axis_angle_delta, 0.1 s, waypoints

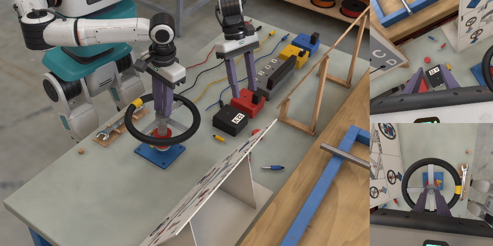R 553 -167 179, 0 0 -100, -100 4 0, 26. L 648 88 160, 41 -9 -91, -21 -98 0, 56. Base. Camera 1226 -820 997, -49 54 -68, 72 69 3

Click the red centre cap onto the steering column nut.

right position: 0.0 0.0 0.0; rotation: 0.00 0.00 1.00 49.1
left position: 0.0 -0.1 0.1
